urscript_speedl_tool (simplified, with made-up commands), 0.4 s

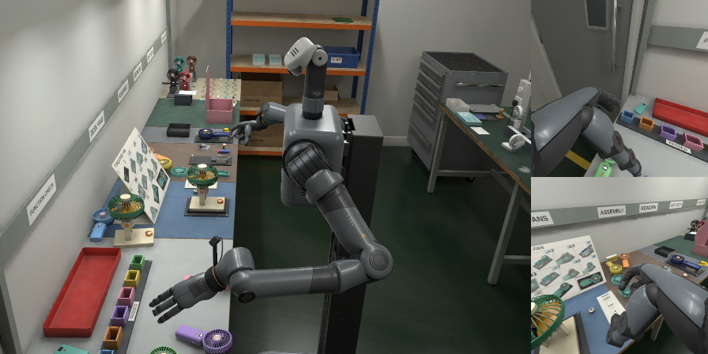R -97 889 2147, -48 76 -43, -68 -1 74, 29, tips 17 15 108, 27 78 109, 6 44 75, -13 40 67. L -203 895 1069, -43 76 48, 74 -1 67, 96, tips 17 13 122, 29 -106 123, 6 -107 125, -18 -107 121. Base. Camera 1128, 2 44 90, 100 -4 0

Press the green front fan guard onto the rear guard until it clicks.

halt
